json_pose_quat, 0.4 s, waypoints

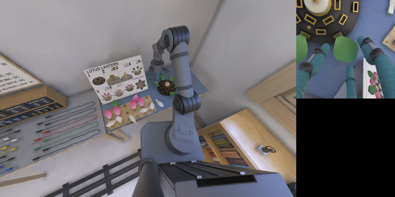R 552 58 58, -15 1 -99, -99 -8 15, 66. Base. Head -4 61. Camera 6 164 758, 48 -3 -88, -7 -100 0
{"arm": {"position": [0.552, 0.058, 0.058], "rotation": [0.047, 0.733, -0.676, -0.060], "gripper": 0.066}, "base": [0.000, 0.000, 0.000], "head": [-0.070, 1.066]}

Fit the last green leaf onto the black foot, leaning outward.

{"arm": {"position": [0.514, 0.107, 0.105], "rotation": [0.023, 0.667, -0.742, -0.071]}, "head": [-0.073, 1.065]}
